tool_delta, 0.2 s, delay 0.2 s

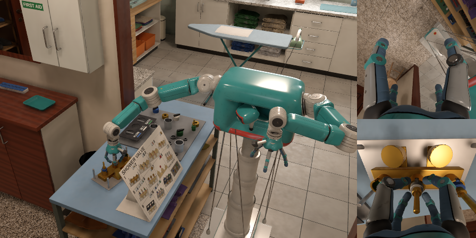R -324 1277 1491, 1 100 1, -99 1 -12, 36, tips 0 -24 123, 25 0 123, 0 25 123, -24 0 123. L 408 957 1144, 0 100 0, -92 0 40, 126, tips 0 73 123, 73 0 123, 0 -73 123, -73 0 123. Base. Camera 1348, 1 55 83, 100 -2 0

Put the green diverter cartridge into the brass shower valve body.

R500500449499501542504t500497500i502500501m500501501r498500500 L500500500 B500500500
